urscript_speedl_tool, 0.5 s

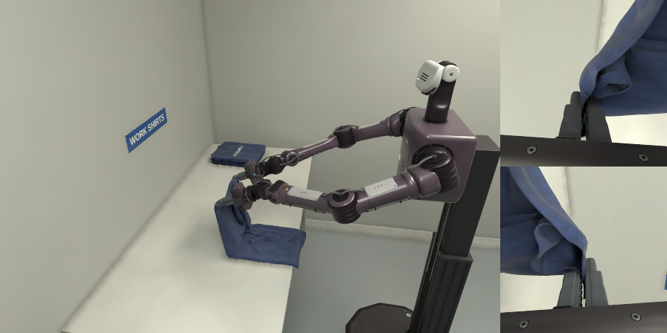R -100 819 1434, -89 41 21, -40 -91 9, 3. L -152 819 1230, -89 41 21, 40 91 -9, 4. Base. Camera 1909, -2 47 88, 100 4 0

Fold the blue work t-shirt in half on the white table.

speedl(in_tool([0.000, 0.000, 0.001, 0.00, 0.00, 0.00]), a=5) # right
rq_move(254) # right
speedl(in_tool([0.000, 0.000, 0.001, 0.00, 0.00, 0.00]), a=5) # left
rq_move(249) # left
set_base([0.169, 0.000, 0.000])
